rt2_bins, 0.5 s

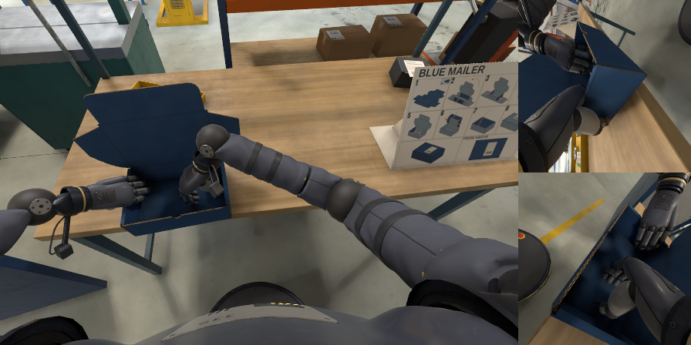R 420 122 845, 4 -22 -98, -14 97 -22, 46, tips 15 17 124, 22 79 126, 4 76 125, -12 77 121, -27 80 109. L 442 326 846, 53 6 -84, -12 99 0, 4, tips 12 -44 122, 20 -62 125, 5 -63 123, -12 -63 122, -27 -63 109. Base. Head -5 57. Camera 115 -3 1428, 54 -5 -84, -9 -100 0

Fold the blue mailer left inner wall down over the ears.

0 129 127 128 128 128 128 138 128 128 128 127 127 128 128 128 128 128 128 128 128 128 128 129 127 128 128 128 128 255 128 128 128 128 128 128 128 128 128 128 128 128 128 128 128 162 124 76 128 128
